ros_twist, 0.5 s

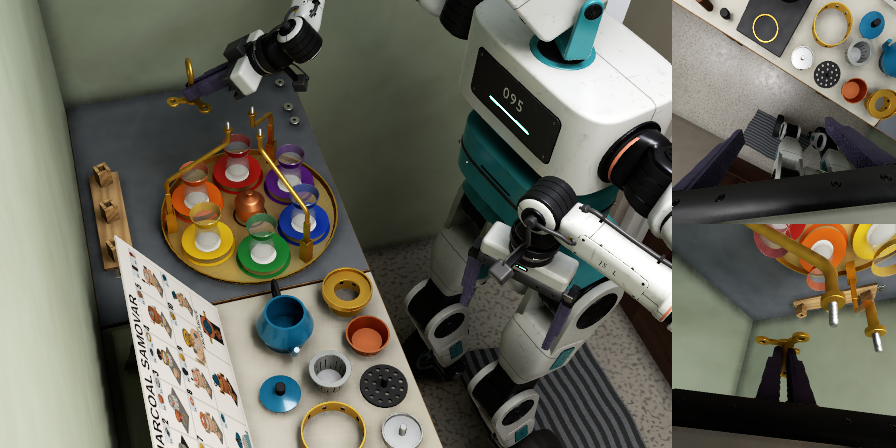R 505 -451 260, 57 -54 -62, 69 72 0, 9. L 300 240 258, 0 0 -100, 43 -90 0, 128. Base. Camera 957 722 1352, -36 -53 -76, -86 51 5

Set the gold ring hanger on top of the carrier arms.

right_twist: {linear: {x: -0.071, y: 0.174, z: 0.093}, angular: {x: 0.00, y: 0.00, z: 0.00}}
right_gripper: {position: 0.000}
left_twist: {linear: {x: 0.000, y: 0.000, z: 0.000}, angular: {x: 0.00, y: 0.00, z: 0.00}}
left_gripper: {position: 0.128}
cmd_vel: {linear: {x: 0.000, y: 0.000}, angular: {z: 0.000}}
